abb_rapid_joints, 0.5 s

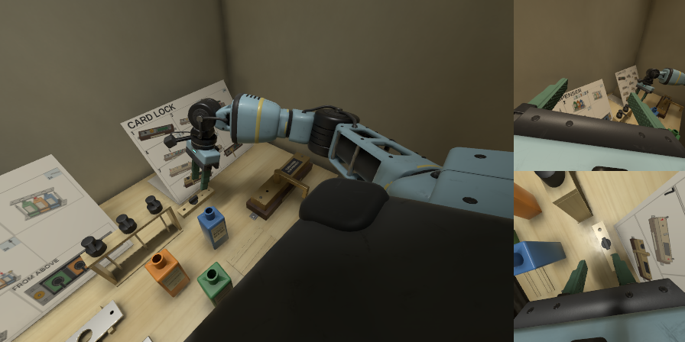R joints 96 44 -71 82 -90 82 -47, 577 -242 113, 2 31 -95, 99 -13 -2, 46. L joints 43 51 18 133 -97 56 -9, 474 283 421, 76 -65 -7, -65 -75 -14, 110. Torso joints 424. Base. Head -46 44. Camera 161 -59 557, 50 -52 -69, -72 -69 0
T_ROB_R: MoveAbsJ [95.6,43.8,-71.3,82.3,-90.4,81.9,-47.3], vmax, fine, tool0;
T_ROB_R: g_MoveTo 46.1;
T_ROB_L: MoveAbsJ [43.3,51.0,17.6,132.9,-96.5,56.4,-8.5], vmax, fine, tool0;
T_ROB_L: g_MoveTo 110.0;
Set_torso [424.2];
Set_base [0.0,0.0,0.0];
Set_head [-46.3,43.9];

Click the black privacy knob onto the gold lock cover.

T_ROB_R: MoveAbsJ [93.5,35.4,-72.3,70.1,-90.3,80.0,-64.3], vmax, fine, tool0;
T_ROB_L: MoveAbsJ [43.3,50.9,17.7,132.8,-96.4,56.3,-8.7], vmax, fine, tool0;
Set_base [-0.1,0.1,0.0];
